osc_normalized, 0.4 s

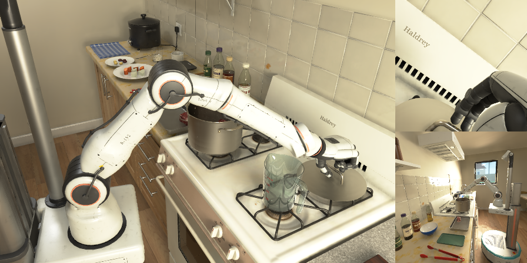R 863 11 80, 35 7 -94, 92 18 35, 25, tips 21 44 176, 34 90 178, 9 90 178, -14 57 94, -30 55 85. Base. Camera 164 -775 793, 22 83 -51, 97 -25 0

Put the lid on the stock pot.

[0.000, 0.000, 0.000, 0.000, 0.000, 0.000, 0.83, 0.001, 0.046, -0.001, 0.000, -0.046, 0.000, 0.000, -0.055, 0.000, 0.000, 0.000, 0.000, 0.000, 0.000, 0.000, 0.000, 0.000, 0.000]
